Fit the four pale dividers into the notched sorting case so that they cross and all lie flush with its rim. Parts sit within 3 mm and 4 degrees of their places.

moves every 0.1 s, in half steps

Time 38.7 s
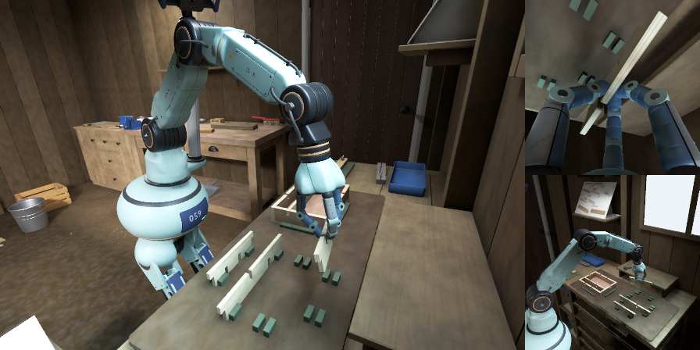C521 R532577367518597482592477468003t500486646i506505644m496505645e464479434

R511492603466460475500
R511494608469458481500
R513498609476458490500
R516500611484458499500
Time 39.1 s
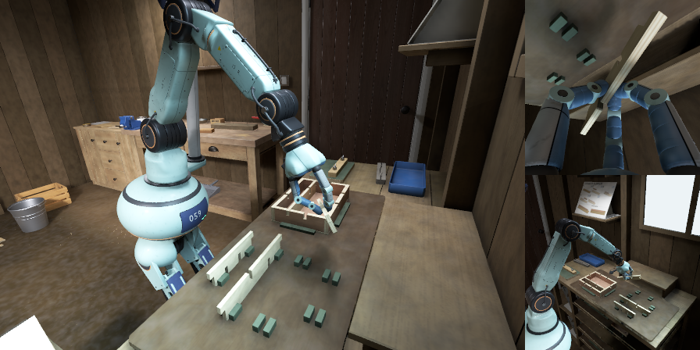C521 R535575389540586470591459505002t500486646i506505644m496505645e455466450

R518500612490456505500
R519500610490456508500
R518502612490456508500
R520504613490456508500
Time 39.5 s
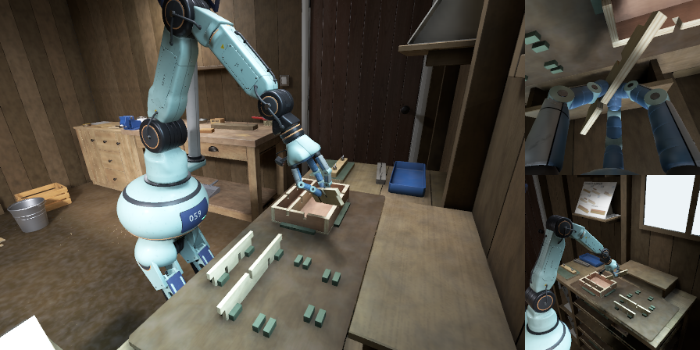C521 R539575414545586476586465538002t500486646i506505644m496505645e453462459

R520508613493456512500
R521510611497456517500
R522512610499456525500
R520516604502458534500
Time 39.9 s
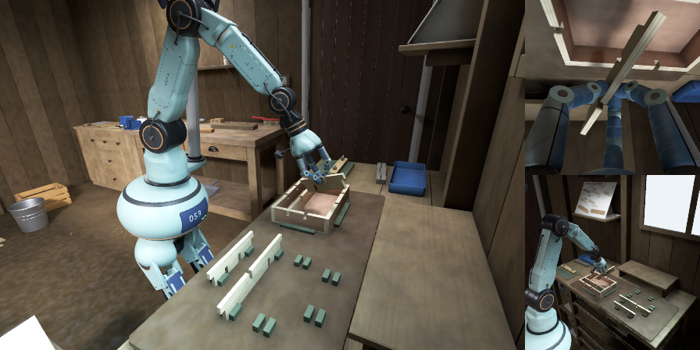C521 R542577438540591487572478566002t500486646i506505644m496505645e455462465

R521518600505458541500
R523522596508460547500
R520522583508466547500
R514522558506474539500
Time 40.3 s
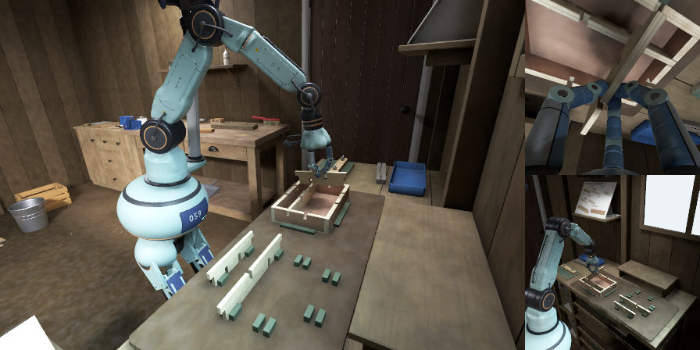C521 R546581459511599498555496584002t500486646i506505644m496505645e467469468

R509516536506484525500
R503508514503494511500
R499502502
hold
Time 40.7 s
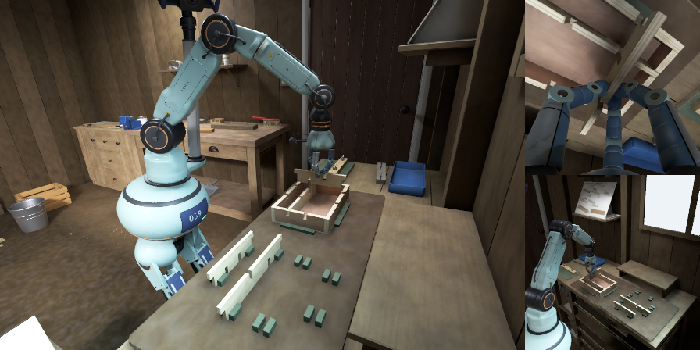C521 R546583463499600500549501587002t500486646i506505644m496505645e474473469

hold
R501504498499502497500
R499510497498502496500
R498512499496502495500
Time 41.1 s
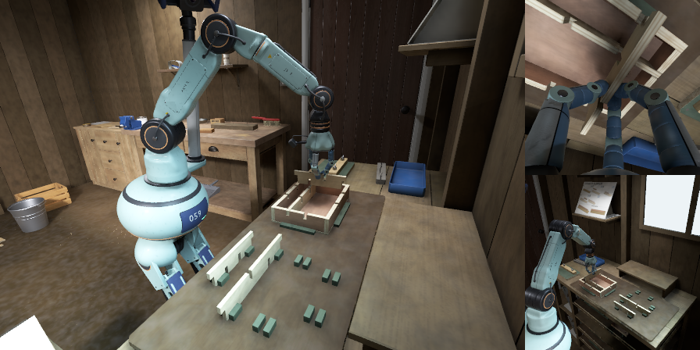C521 R546585463501600499549501587002t500486646i506505644m496505645e473473469

R498512499495502497500
R500514500497502498500
R500516500
R500520500
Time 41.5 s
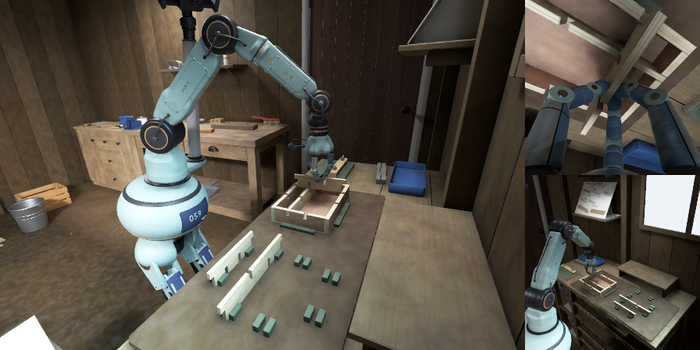C521 R546588463502600497550501586002t500486646i506505644m496505645e474474470

R500522500
R500518500
R500514500
R497510501
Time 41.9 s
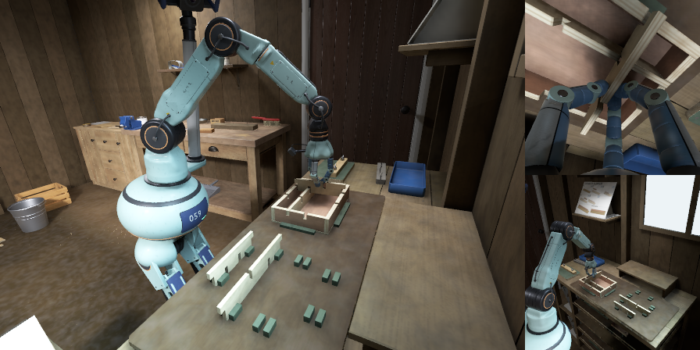C521 R546592463502600497550502586002t500486646i506505644m496505645e476475469

R496506502
R499504502501500503500
R500506500
R501510498502500504500
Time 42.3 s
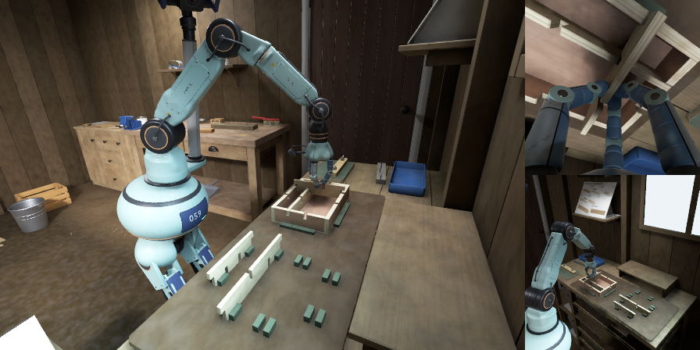C521 R546593463501600497550502586002t500486646i506505644m496505645e477476469

R504512498
hold
hold
R500500500500500500500
hold
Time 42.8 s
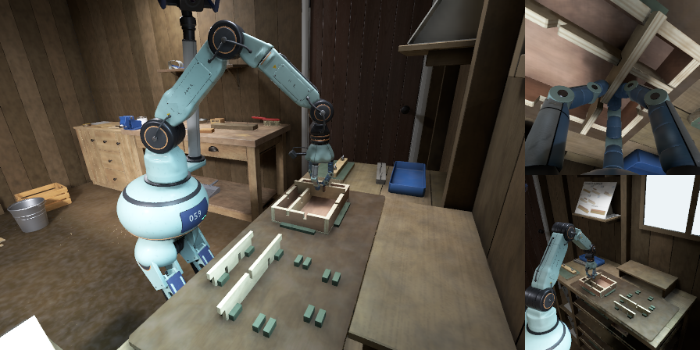C521 R546595463500600498550502586002t500486646i506505644m496505645e478477469

hold
R500512500
R500524500
R500524500
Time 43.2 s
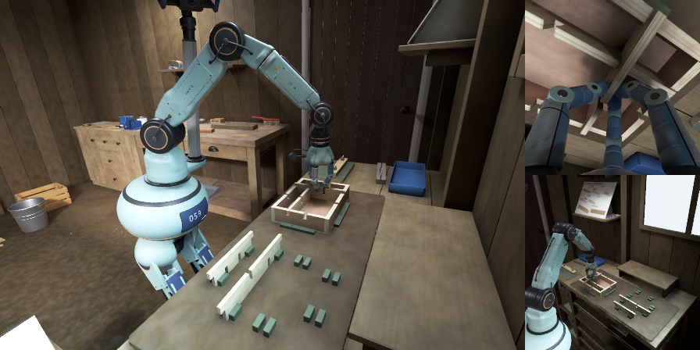C521 R546597463500600498550502586002t500486646i506505644m496505645e479479469

R500514500
hold
hold
Rt500522487i476485480m524484478
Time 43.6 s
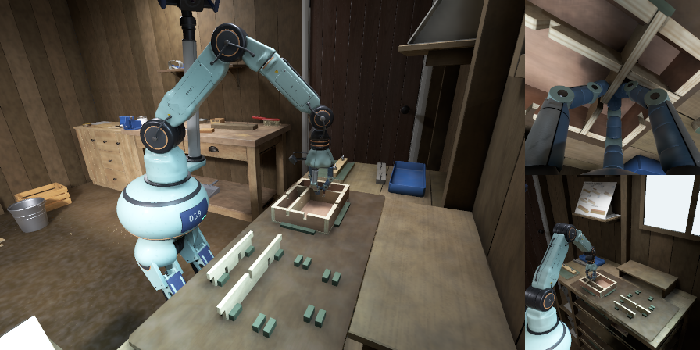C521 R546599463500600498550502586003t500486646i506505644m496505645e480479469

R500498500t500508496i491494494m509494494
R500496500t500499500i501500500m499500500
R500488500t500497500i503501500m498501500
R500464500t500496500i504502500m496502500
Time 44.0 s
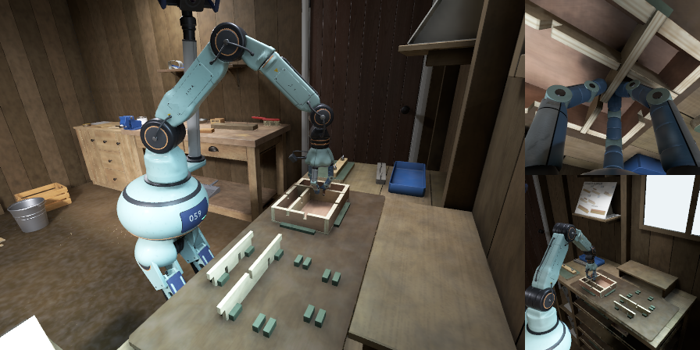C521 R546597463500600498550502586009t500483646i509507645m494507646e480479469

R499438497t500488500i511506501m486507500
R494414491500504493500t500488500i511505501m484507500
R487400483499510483500t500496500i509504501m488505501
R471416459497520467500i505502501m494501501
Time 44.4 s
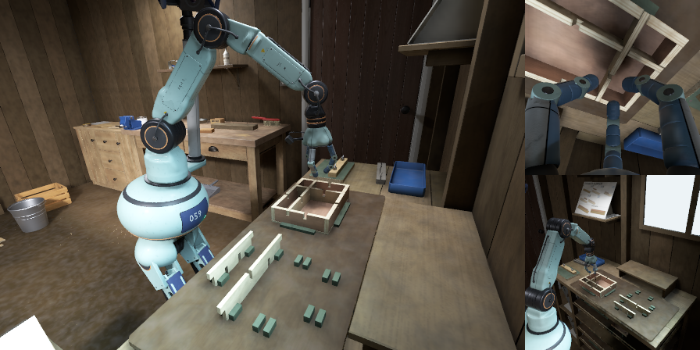C521 R545578460510599497555497583033t500473646i519512646m479513646e468469469

R457446436496530457500i503501501
R451466423498536454500
R448480416497540458500
R447488411499542467500
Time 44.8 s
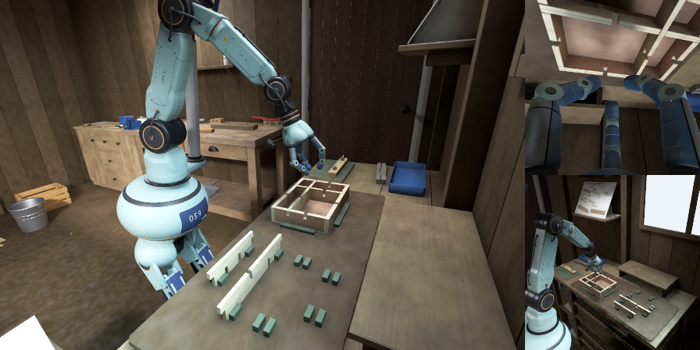C521 R535571442539591488572478566034t500475646i521512647m478512647e447458467

R447492406501542475500
R446496401504544486500
R445502403506546494500
R444506400508546495500
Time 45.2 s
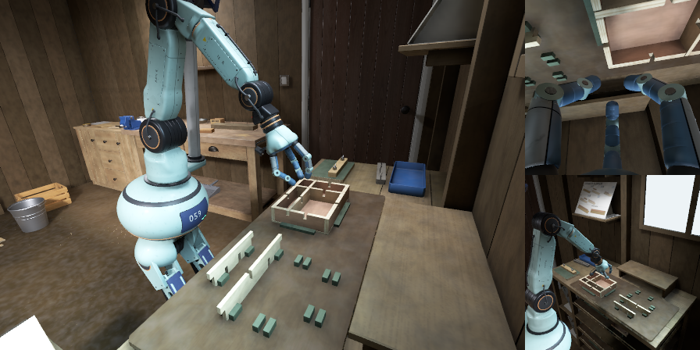C521 R523570421543588478587467537034t500475646i521512647m478512647e440456466

R444510400508546495500
R446516401508544495500
R446520401508544498500
R446528401512546503500
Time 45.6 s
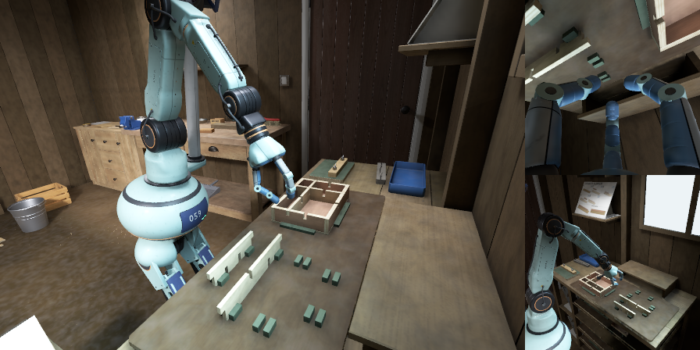C521 R511574400537588471593463504034t500475646i521512647m478512647e441457460

R449534403516544508500
R452540407524540515500
R454546411531540522500
R460552417535538526500
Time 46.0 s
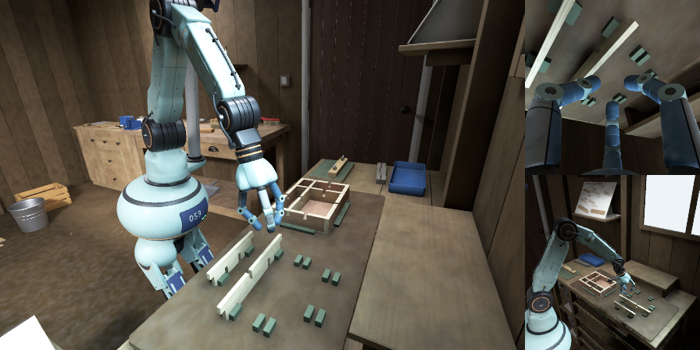C521 R500583380517597481592477469034t500475646i521512647m478512647e447464447

R463554423537534528500
R474550444530526523500
R482542465520516517500
R491524485511508509500
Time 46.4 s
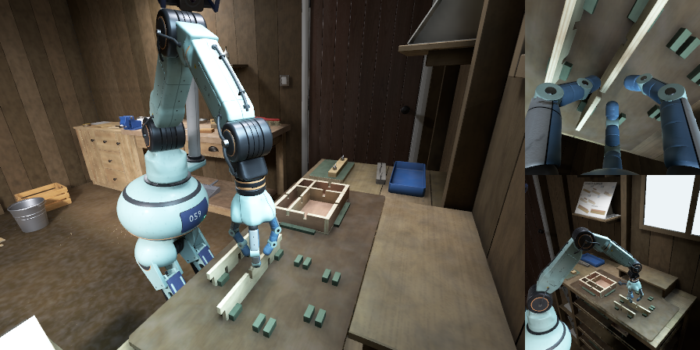C521 R494593370501600500587499451034t500475646i521512647m478512647e455477429

R498508496
hold
hold
hold
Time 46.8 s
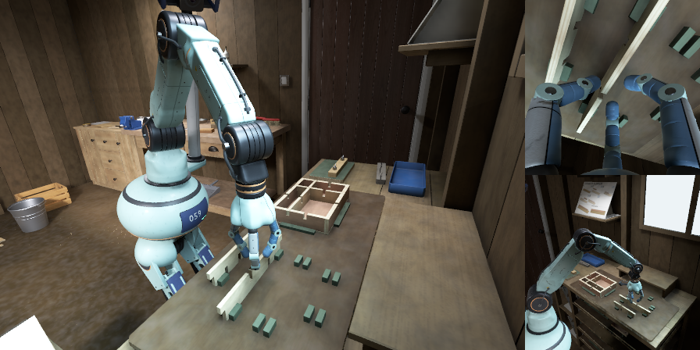C521 R494594370500600500587500451034t500475646i521512647m478512647e456478428

R501518498t500504500i496498500m504498500
R501536498
R500538500t500504500i495497500m504498500
R500524500t500504500i495497500m505498500
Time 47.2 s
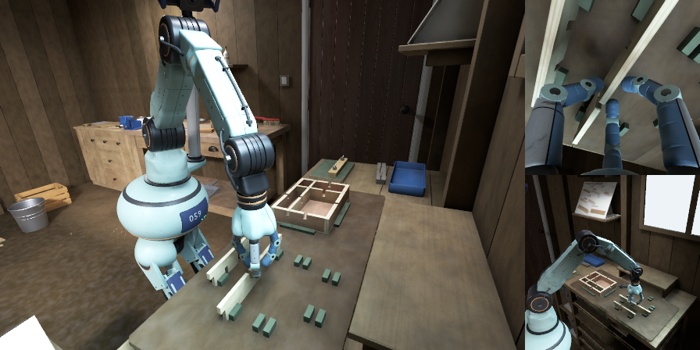C521 R494600369500600500587500451025t500479646i517510647m482510647e457481426

R499510502t500504500i495497500m504498500
R499504502t500504500i495497500m504497500
Rt500504501i495497500m504497500
Rt500504501i495497500m505497500
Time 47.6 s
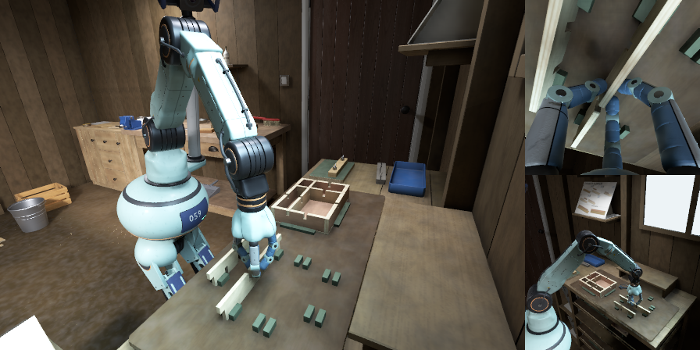C521 R494601370500600500587500451014t500484647i512507647m487507647e458482425

Rt500499500i499499500m505497500
Rt500499499i500500499m505497499
Rm506496499
hold
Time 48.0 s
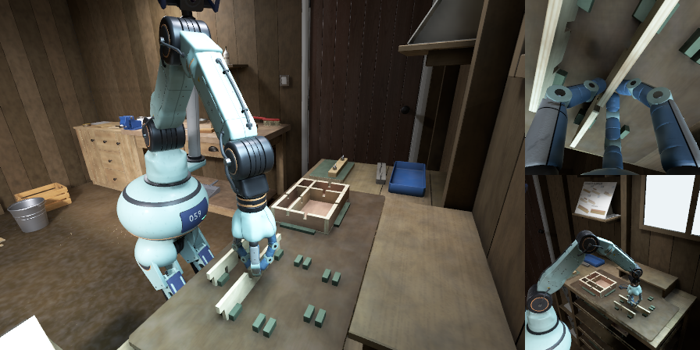C521 R494601370500600500587500451011t500482647i511507646m492505647e458482425

Rm505497500
Rt500507497i493496496m507495495
Rt500518491i479488486m520487484
Rt500527483i470482474m530481470
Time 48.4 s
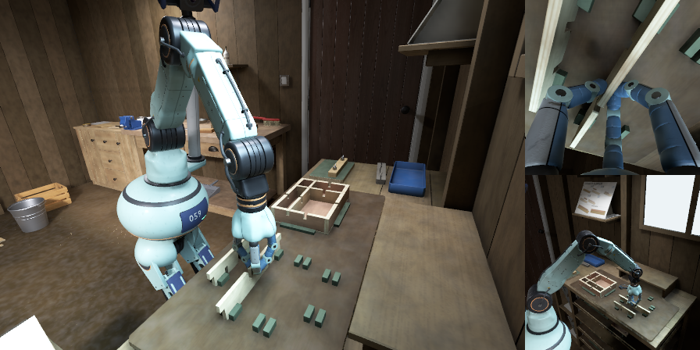C521 R494601370500600500587500451004t500485646i507504644m496504646e458482425

Rt500529481i470482472m531480468
Rt500528482
R500498500
R500494500
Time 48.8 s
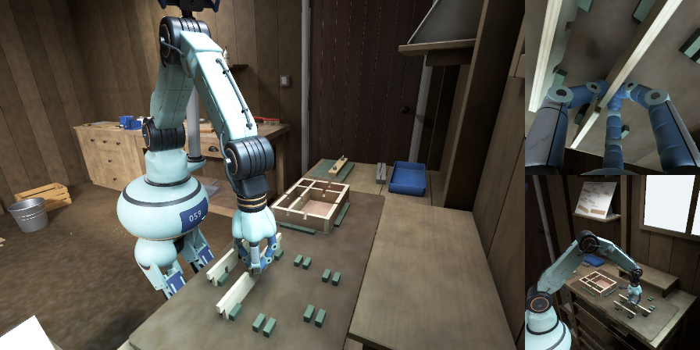C521 R494601370500600500587500451002t500486645i506505644m496505645e458482425

R500486500
R500468500
R499448502498500499500
R504422509493500496500
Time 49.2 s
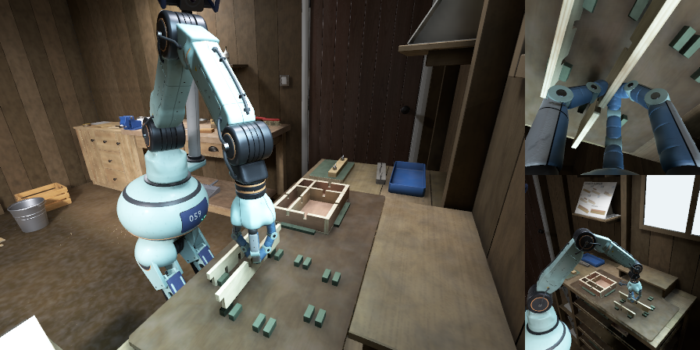C521 R494592370501600499587499451002t500486645i506505644m496505645e456478428

R511414523487500490500
R528438550476500478500
R543476576466500467500
R552494591468500464500
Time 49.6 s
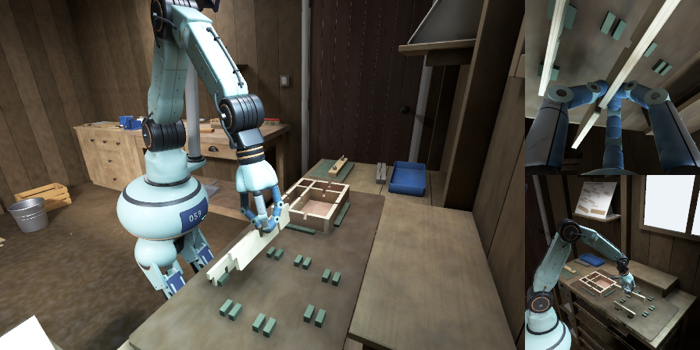C521 R502581382519596479584473454002t500486645i506505644m496505645e449465443

R558498597476500466500
R559500595490498475500
R561500596499498483500
R564498598506498490500
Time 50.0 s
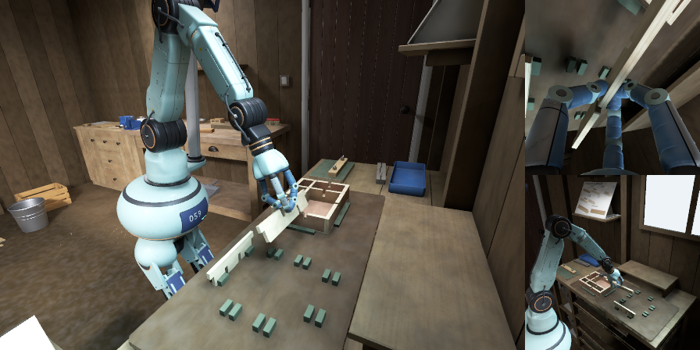C521 R515581402535590473579456457002t500486645i506505644m496505645e447460455

R566498599510496492500
R564500598513496494500
R563502595513498498500
R567504598516498508500
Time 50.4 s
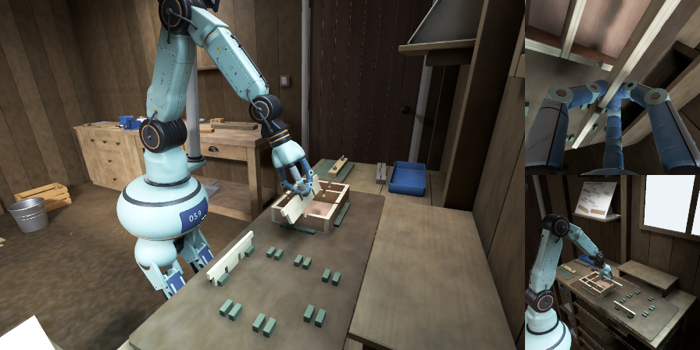C521 R529581424537591481579458455002t500486645i506505644m496505645e450460461

R566506595521498520500
R565510592524498534500
R562512583522498544500
R547510564519500542500
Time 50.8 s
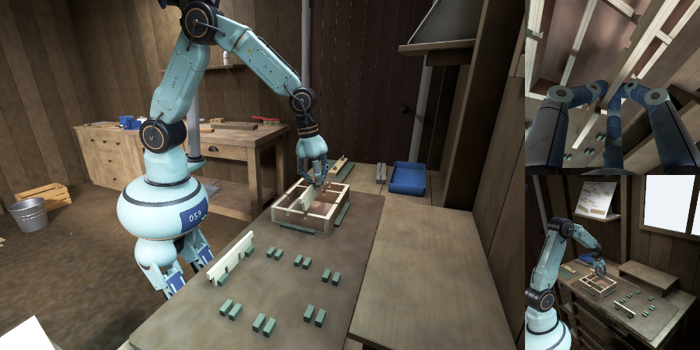C521 R541583443512599495586487451002t500486645i506505644m496505645e463467463

R534508544514500534500
R517504522507500519500
hold
hold
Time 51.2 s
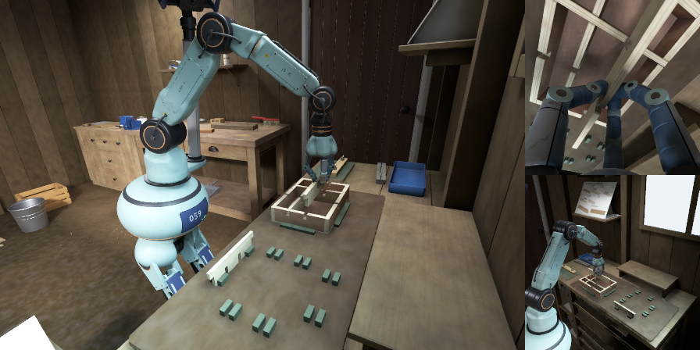C521 R544584447500600500587500450002t500486645i506505644m496505645e472473463

hold
R501506498499500502500
R503512499
R503514499498502503500
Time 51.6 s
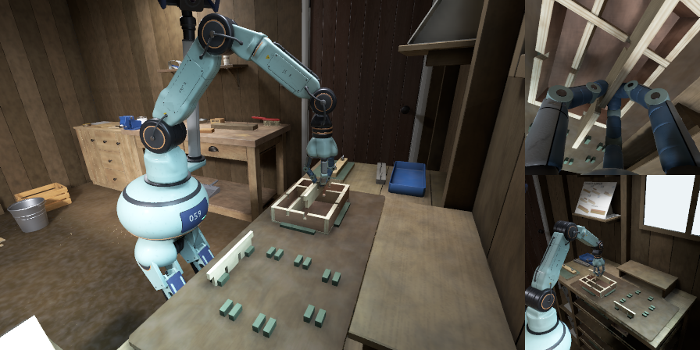C521 R544586447499600499587500450002t500486645i506505644m496505645e473474463

R503512499
R502514501
R502516501
R500520500
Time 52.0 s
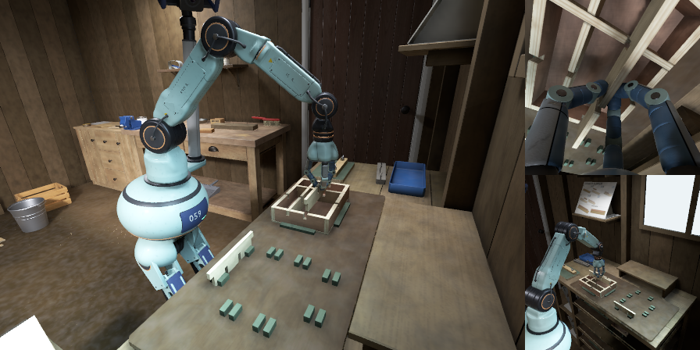C521 R545589447498600498586501450002t500486645i506505644m496505645e475476463

R500522500
R500518500
R500514500
R501510503
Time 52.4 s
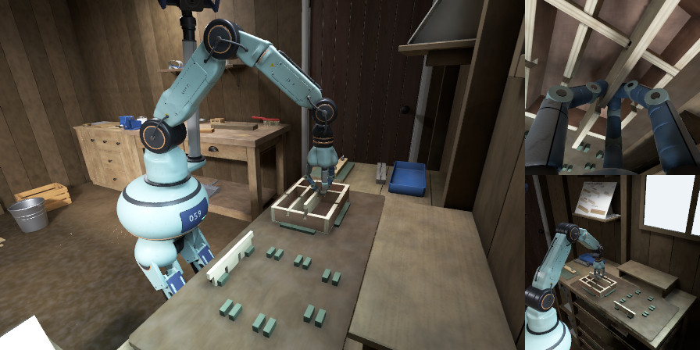C521 R545593447498600498586501449002t500486645i506505644m496505645e477478462

R501506503
R502506501502500501500
R500508500503500499500
R498510499
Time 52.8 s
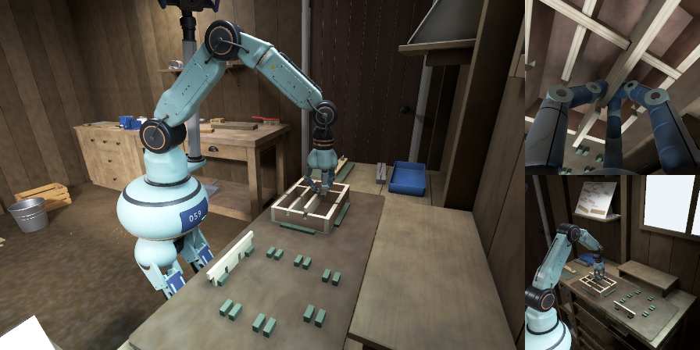C521 R545594447498600500586501449002t500486645i506505644m496505645e478479462

R498510499501500498500
hold
hold
R501500498
hold
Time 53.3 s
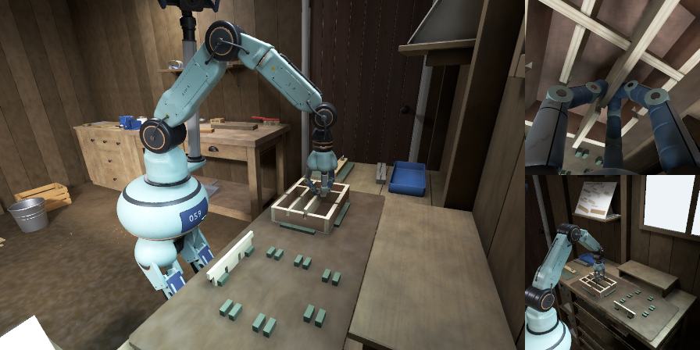C521 R545596447499600500586501450002t500486645i506505644m496505645e478479462

R500502500
R500512500
R500522500
R500522500
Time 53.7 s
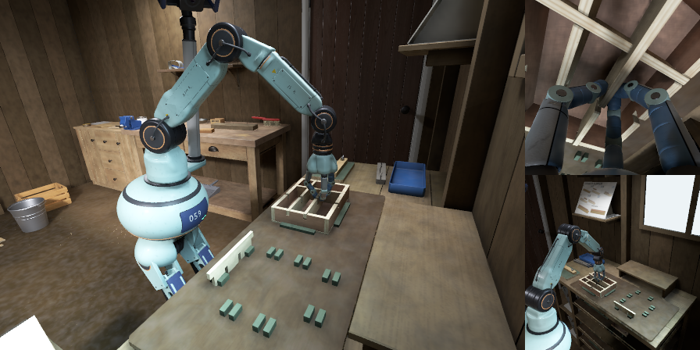C521 R545599447499600500586501450002t500486645i506505644m496505645e479480461

R500514500
R500506500
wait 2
Rt500514493i484490489m517489487
R501500498t500501500i499500500m501500500
R501496498t500498500i502501500m498501500
